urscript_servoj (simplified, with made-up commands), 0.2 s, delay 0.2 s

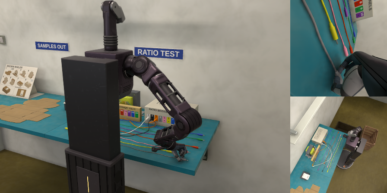R joints -27 55 -45 115 -38 -70 69, 214 -318 1, 2 -54 -84, 100 3 0, 1, tips 15 29 90, 16 49 91, 6 37 56, -8 34 50, -17 34 45. Torso joints 792. Base. Camera -935 -717 724, 84 46 -30, 48 -88 0
servoj([-0.4735, 0.9646, -0.7786, 2.0142, -0.6674, -1.2263, 1.2117])
rq_move(251)
set_thumb([0.015, 0.029, 0.090])
set_index([0.016, 0.049, 0.091])
set_middle([0.006, 0.037, 0.056])
set_ring([-0.008, 0.034, 0.050])
set_little([-0.017, 0.034, 0.045])
set_torso([0.792])
set_base([0.000, 0.000, 0.0000])

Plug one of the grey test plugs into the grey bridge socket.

servoj([-0.4449, 1.0197, -0.8090, 2.1739, -0.5908, -1.2613, 1.0200])
rq_move(254)
set_thumb([0.015, 0.032, 0.088])
set_index([0.016, 0.043, 0.089])
set_middle([0.006, 0.038, 0.052])
set_ring([-0.008, 0.034, 0.049])
set_little([-0.018, 0.034, 0.043])
set_base([0.000, 0.000, 0.0001])
